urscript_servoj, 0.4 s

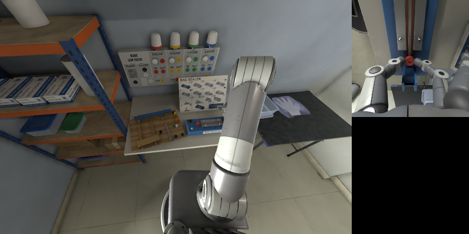R joints 9 40 -18 100 4 50 -54, 578 -221 941, 0 0 -100, 100 8 0, 20, tips 0 -25 175, 30 122 159, 0 19 177, -30 124 158. Torso joints 821. Base. Camera 15 158 1683, 61 1 -79, 2 -100 0
servoj([0.1590, 0.6956, -0.3197, 1.7424, 0.0687, 0.8745, -0.9422])
rq_move(221)
set_thumb([0.000, -0.025, 0.175])
set_index([0.030, 0.122, 0.159])
set_middle([0.000, 0.019, 0.177])
set_ring([-0.030, 0.124, 0.158])
set_torso([0.821])
set_base([0.000, 0.000, 0.0000])

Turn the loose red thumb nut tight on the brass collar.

servoj([0.0147, 0.7380, -0.5161, 1.7417, 0.2429, 0.9243, -0.3666])
rq_move(216)
set_thumb([0.000, -0.027, 0.175])
set_index([0.030, 0.121, 0.159])
set_middle([0.000, 0.022, 0.177])
set_ring([-0.030, 0.122, 0.159])
set_base([0.000, 0.000, -0.0001])
